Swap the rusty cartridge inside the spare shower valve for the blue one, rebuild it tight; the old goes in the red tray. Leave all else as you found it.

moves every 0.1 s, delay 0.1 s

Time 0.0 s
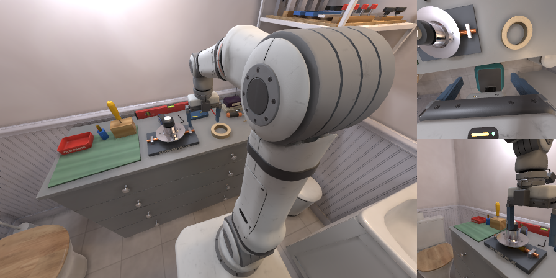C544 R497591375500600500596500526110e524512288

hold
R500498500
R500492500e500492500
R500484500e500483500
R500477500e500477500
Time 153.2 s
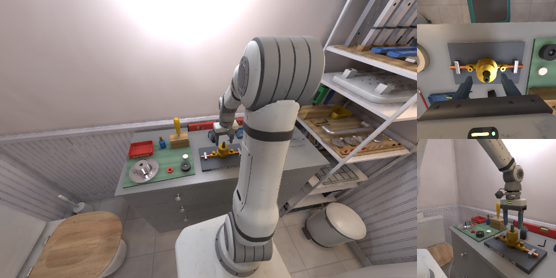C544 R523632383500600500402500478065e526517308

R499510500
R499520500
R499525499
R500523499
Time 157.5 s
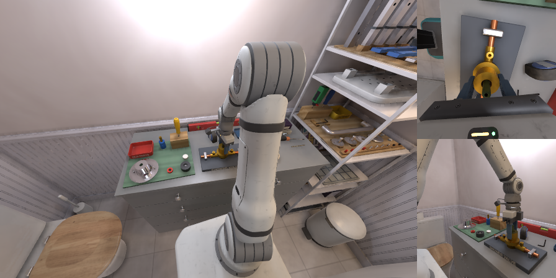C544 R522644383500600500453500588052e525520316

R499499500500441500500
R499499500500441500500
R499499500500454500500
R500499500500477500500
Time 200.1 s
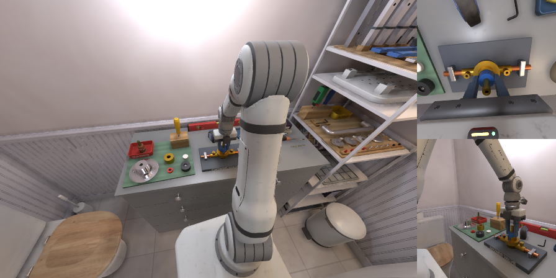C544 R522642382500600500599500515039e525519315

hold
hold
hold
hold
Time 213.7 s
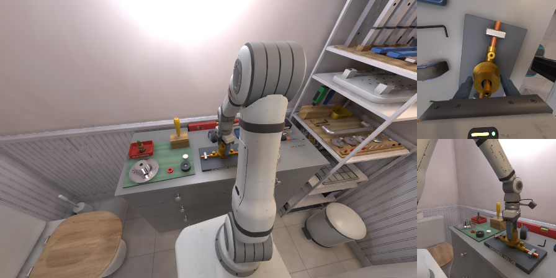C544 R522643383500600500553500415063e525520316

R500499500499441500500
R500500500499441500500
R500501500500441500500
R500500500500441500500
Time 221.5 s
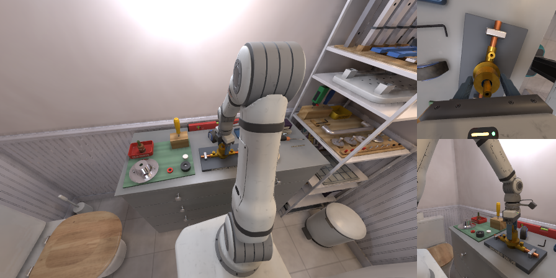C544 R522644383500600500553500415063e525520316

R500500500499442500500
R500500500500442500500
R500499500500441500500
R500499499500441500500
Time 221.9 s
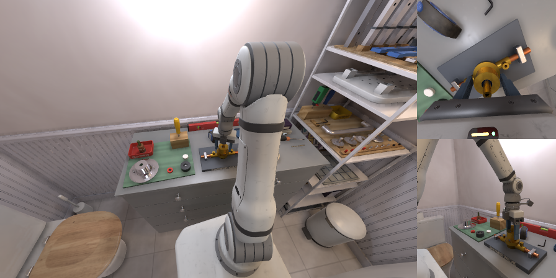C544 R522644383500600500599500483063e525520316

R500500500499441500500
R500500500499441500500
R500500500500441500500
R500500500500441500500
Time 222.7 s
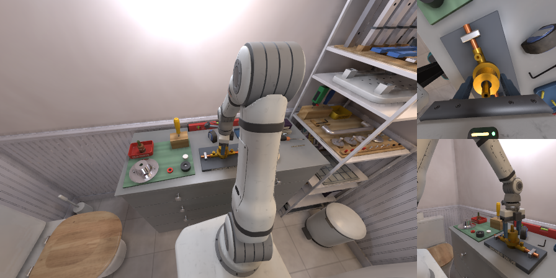C544 R522644383500600500504500600063e525520316

R500500500500442500500
R501500500500441500500
R501500500500441500500
R500500500499441500500
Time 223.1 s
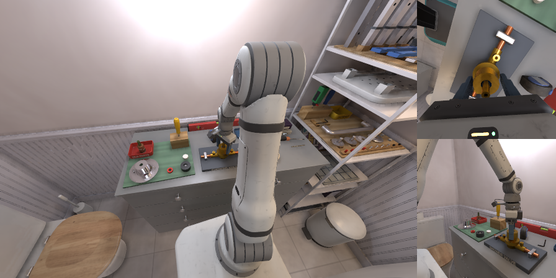C544 R522644383500600500428500569063e525520316

R500500500499454500500
R500500500500476500500
R500499500
hold
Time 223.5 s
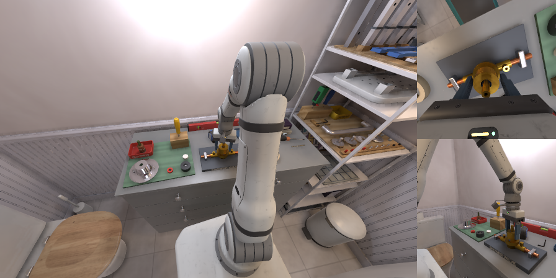C544 R522644383500600500401500514063e525520316

hold
R500500500500500500460
R500500500500500500460
R500500500500500500460
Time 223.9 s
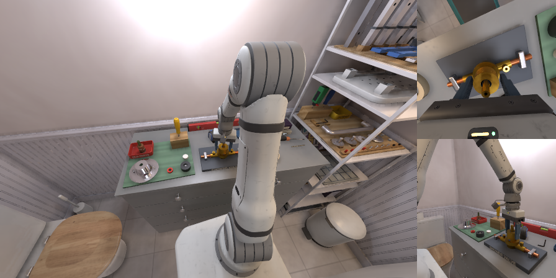C544 R522643383500600500401500513058e525520316

R500500500500500500460
R499500500500500500490
R499500500500500500490
R499500500500513500490
R499500500500536500500
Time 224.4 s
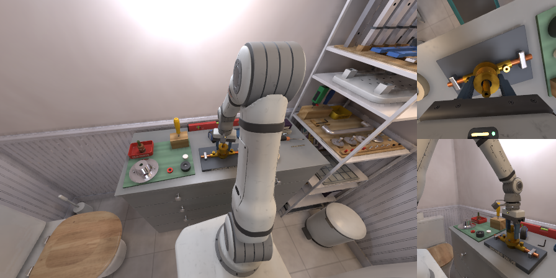C544 R522643383500600500401500514051e525520316

R499500500500553500500
R499500500500558500500
R499500500500559500500
R499500500500560500500
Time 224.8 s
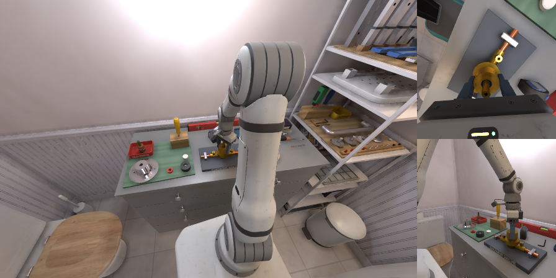C544 R522644383500600500435500576051e525520316

R499500500501560500500
R499500500501560500500
R499500500501560500500
R499500500501560500500
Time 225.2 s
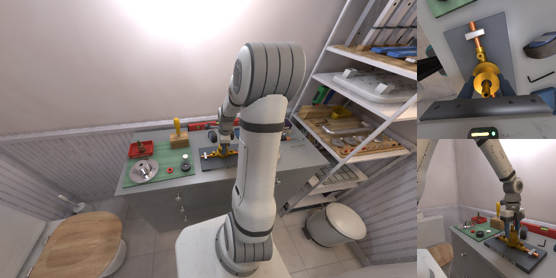C544 R522644383500600500515500599051e525520316

R499500500500559500500
R499500500500559499500
R499500500500560499500
R499500500500560499500
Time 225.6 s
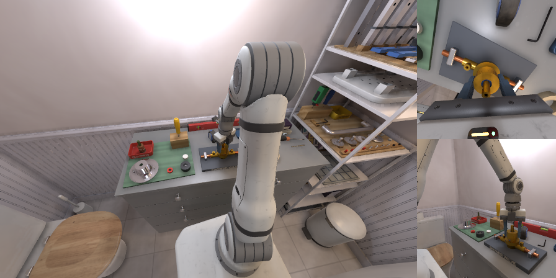C544 R522644383500600499584501555051e525520316

R499500500501560499500
R499500500500560499500
R499500500500560499500
R499500500500559499500
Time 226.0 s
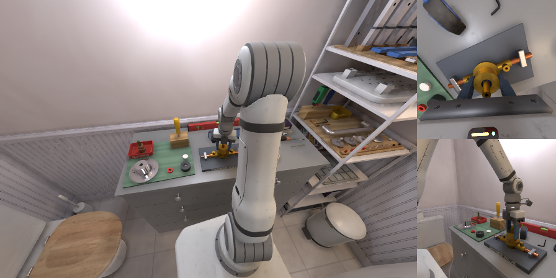C544 R522644383500600500596500473051e525520316

R499500500500559499500
R499500500500560500500
R499500500500560500500
R499500500500560500500
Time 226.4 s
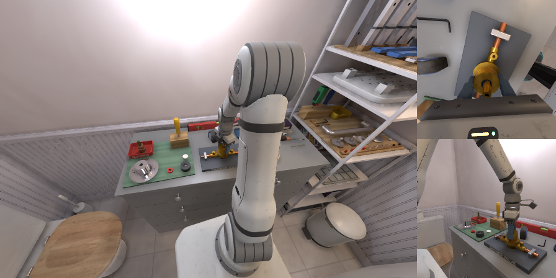C544 R522644383500600500544500410051e525520316

R499500500500560500500
R499500500500559500500
R499500500500559500500
R499500500500560500500
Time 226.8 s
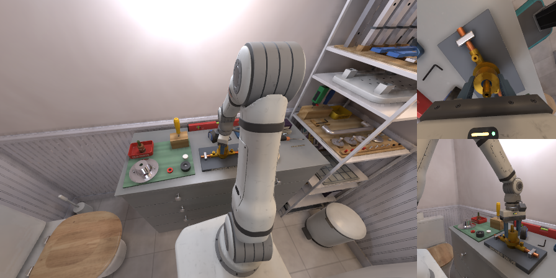C544 R522644383500600500462500408051e525520316

R499500500500560500500
R499500500500559500500
R499500500500547500500
R499500500500524500500
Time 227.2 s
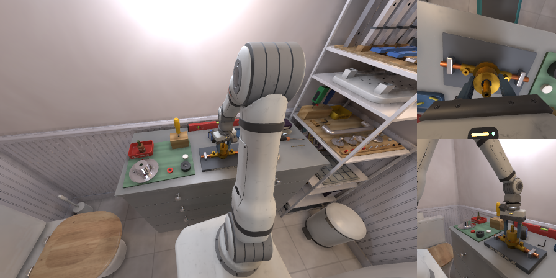C544 R522644383500600500406500467051e525520316

R499500500500507500500
hold
hold
R499500500500500500512
hold
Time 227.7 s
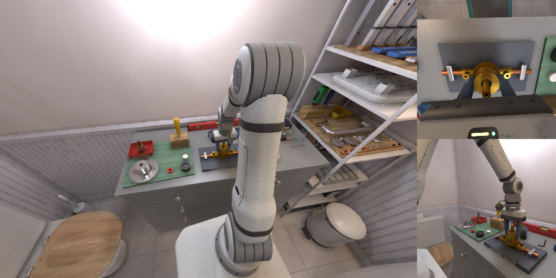C544 R522644383500600500402500479051e525520316

hold
hold
hold
hold
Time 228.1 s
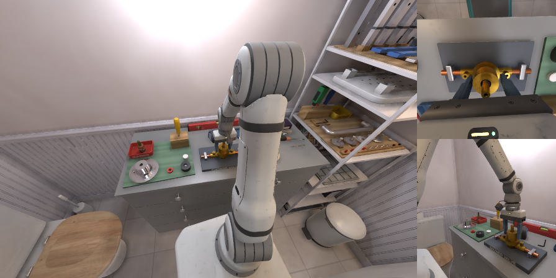C544 R522644383500600500402500479063e525520316

R500500500500487500500
R500500500500465500500
R500500500500448500500
R500499500500442500500
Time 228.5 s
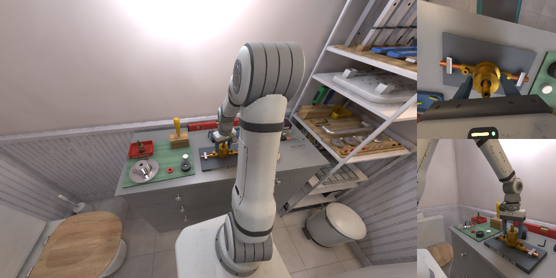C544 R522644383500600500414500449063e525520316

R500499500500442500500
R501500500500442500500
R501500500500442500500
R500500499499442500500
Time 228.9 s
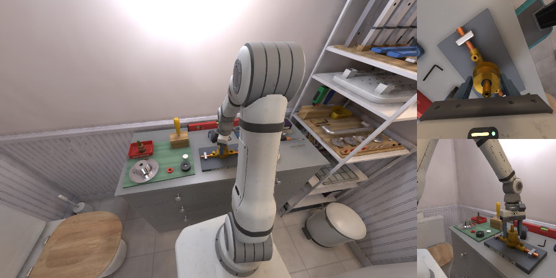C544 R522644383500600500481500402063e525520316

R500500499499441500500
R500500500500441500500
R500500500500442500500
R500499500500442500500
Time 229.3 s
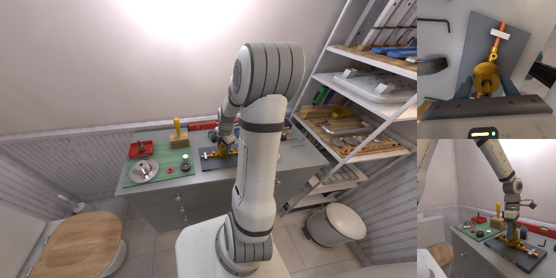C544 R522644383500600500560500420063e525520316

R500500500500442500500
R500500500500442500500
R500500500499441500500
R500500500499441500500
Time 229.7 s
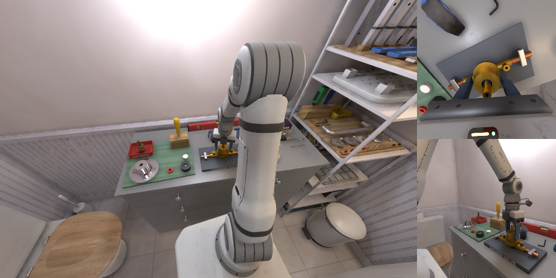C544 R522644383500600500600500491063e525520316

R500500500500442500500
R500500500500442500500
R500499500500442500500
R500500500500441500500
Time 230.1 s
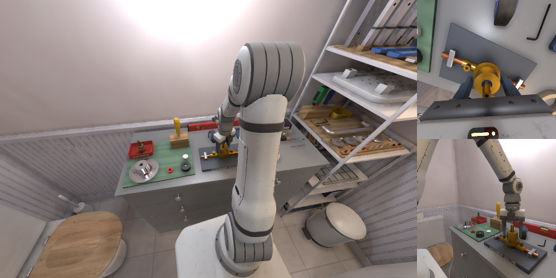C544 R522644383500600500573500569063e525520316

R500500500500454500500
R500500499500477500500
hold
R500499500500499500500
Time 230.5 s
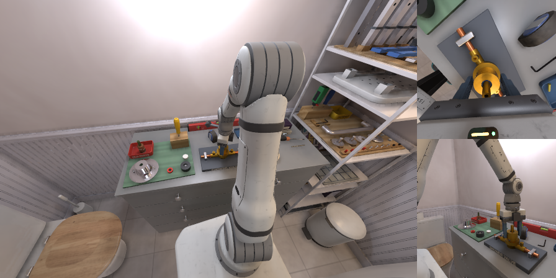C544 R522644383500600500529500596063e525520316

hold
hold
R500500500500501500460
R500500500500500500460
R500500500500500500460
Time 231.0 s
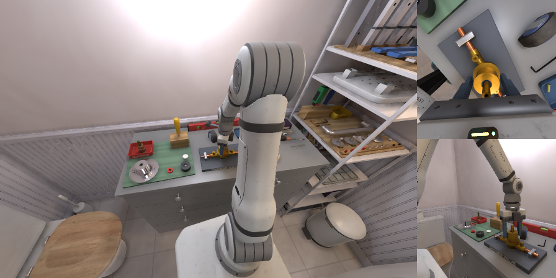C544 R522644383500600500529500596063e525520316

R500500500500500500460
R500500500500500500490
R500500500500500500490
R500500500500505500490
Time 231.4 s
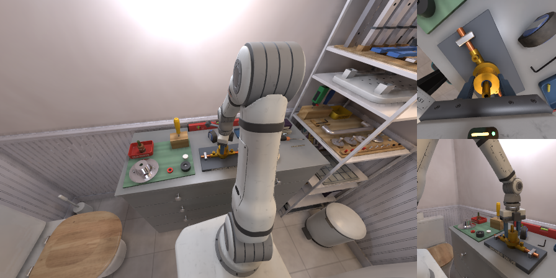C544 R522644383500600500528500596051e525520316

R500500500500513500500
R500500500500519500500
R500500500500521500500
R500500500500521500500
